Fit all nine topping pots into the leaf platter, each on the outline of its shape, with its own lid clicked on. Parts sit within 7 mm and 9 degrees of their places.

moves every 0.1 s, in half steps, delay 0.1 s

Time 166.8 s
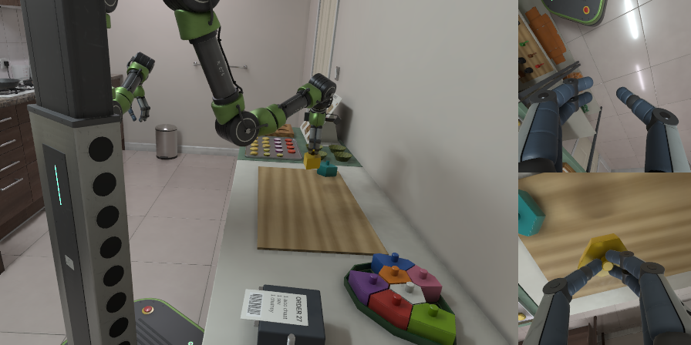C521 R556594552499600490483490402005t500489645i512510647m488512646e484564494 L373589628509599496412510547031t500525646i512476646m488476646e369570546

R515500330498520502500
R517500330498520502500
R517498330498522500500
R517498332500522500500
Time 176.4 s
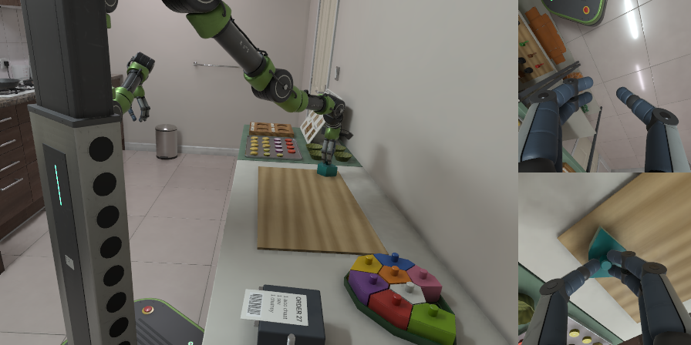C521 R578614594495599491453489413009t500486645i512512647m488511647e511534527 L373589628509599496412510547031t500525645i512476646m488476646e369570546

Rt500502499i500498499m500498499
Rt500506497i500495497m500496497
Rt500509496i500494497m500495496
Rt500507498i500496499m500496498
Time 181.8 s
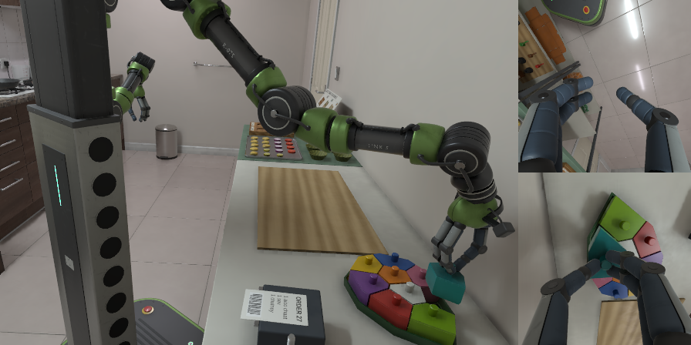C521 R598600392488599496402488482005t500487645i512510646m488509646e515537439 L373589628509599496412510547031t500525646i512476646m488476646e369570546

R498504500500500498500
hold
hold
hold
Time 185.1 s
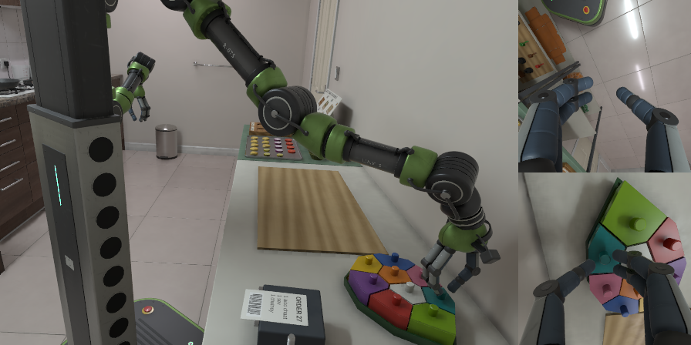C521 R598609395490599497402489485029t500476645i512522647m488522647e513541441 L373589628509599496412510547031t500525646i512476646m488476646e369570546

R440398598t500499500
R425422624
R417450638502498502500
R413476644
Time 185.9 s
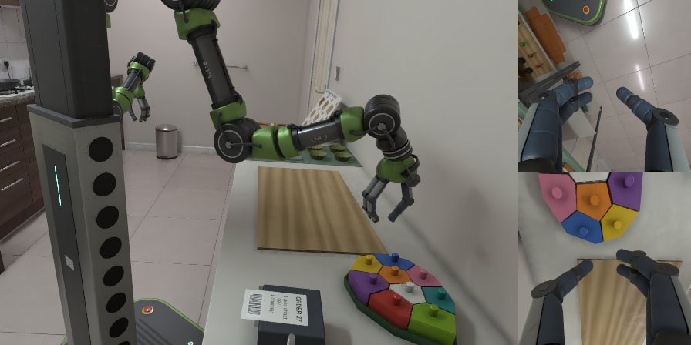C521 R573594437490599497402490484031t500475646i512524647m488524647e485564466 L373589628509599496412510547031t500525645i512476646m488476646e369570546

R413498646
R417498638504498500500
R423498626
R442500596
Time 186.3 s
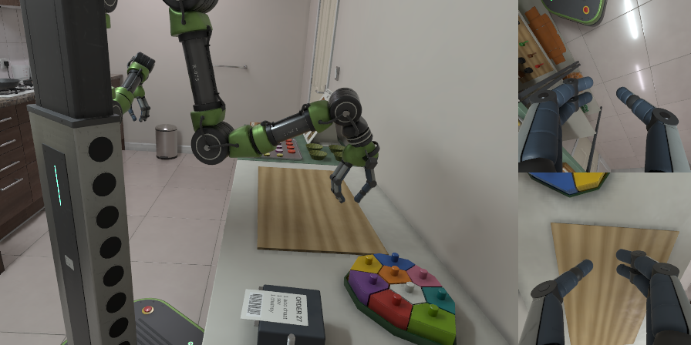C521 R560594461490600497402490484031t500475646i512524647m488524647e469569475 L373589628509599496412510547031t500525646i512476646m488476646e369570546

R462500562
R480500532
hold
hold
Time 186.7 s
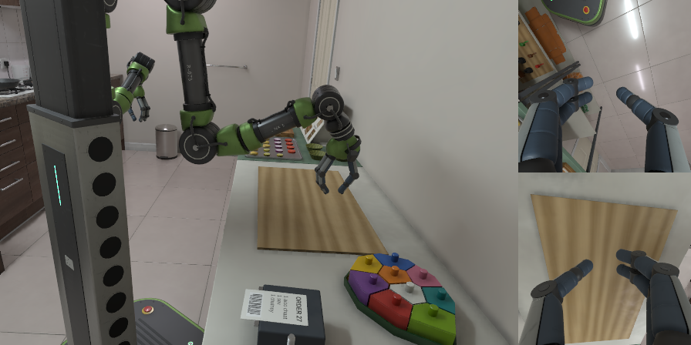C521 R555594469490599498402490483031t500475646i512524647m488524647e464569477 L373589628509599496412510547031t500525646i512476646m488476646e369570546

hold
hold
hold
hold
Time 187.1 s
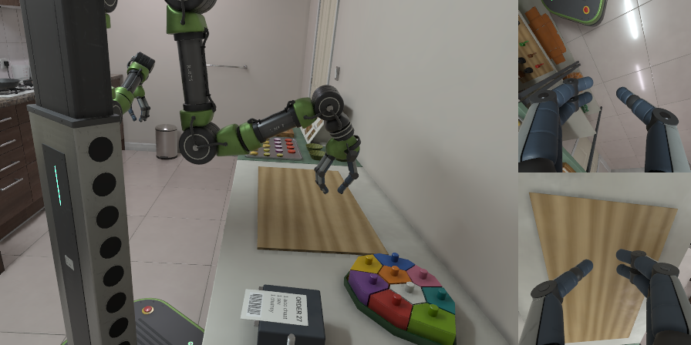C521 R555594469490599498402490483031t500475646i512524647m488524647e464569477 L373589628509599496412510547031t500525646i512476646m488476646e369570546

R498500498
hold
hold
hold
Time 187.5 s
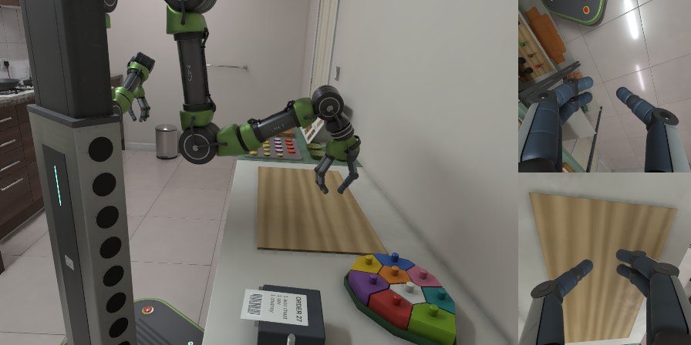C521 R555594469490599498402490483031t500475646i512524647m488524647e464569477 L373589628509599496412510547031t500525646i512476646m488476646e369570546

done
